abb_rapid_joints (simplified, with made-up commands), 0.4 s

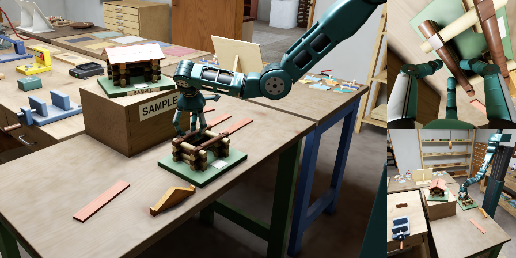R joints -30 32 66 -40 -97 -95, 526 172 98, 0 0 -100, -48 88 0, 38, tips 0 -28 153, 24 14 152, -23 14 152. Torso joints 824. Base. Camera -219 984 648, 60 -67 -44, -74 -67 1
MoveAbsJ [-29.5,31.8,66.2,-40.3,-96.7,-94.7], v10, fine, tool0;
g_MoveTo 38.1;
Set_thumb [0.0,-27.6,152.5];
Set_index [23.6,13.6,152.0];
Set_middle [-23.5,13.6,152.5];
Set_torso [823.9];
Set_base [0.0,0.0,0.0];

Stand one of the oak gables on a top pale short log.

MoveAbsJ [-29.8,29.7,72.8,-40.8,-98.1,-95.5], v80, fine, tool0;
g_MoveTo 42.8;
Set_thumb [0.0,-29.8,152.3];
Set_index [25.9,15.2,152.1];
Set_middle [-25.7,15.1,152.3];
Set_base [-0.1,0.0,0.0];
